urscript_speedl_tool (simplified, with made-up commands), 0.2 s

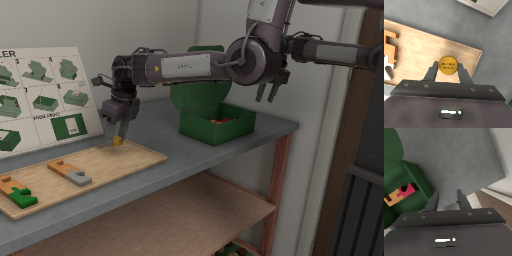R 294 306 1300, -15 97 19, 91 6 40, 44. L -188 372 951, -17 98 9, 46 0 89, 47. Base. Camera 422, 2 32 95, 100 -8 0

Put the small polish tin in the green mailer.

right: speedl(in_tool([0.001, -0.002, 0.000, 0.00, 0.00, 0.00]), a=5)
right: rq_move(153)
left: speedl(in_tool([-0.124, 0.142, -0.135, -0.06, 0.00, 0.27]), a=5)
left: rq_move(168)
set_base([0.000, 0.000, 0.00])
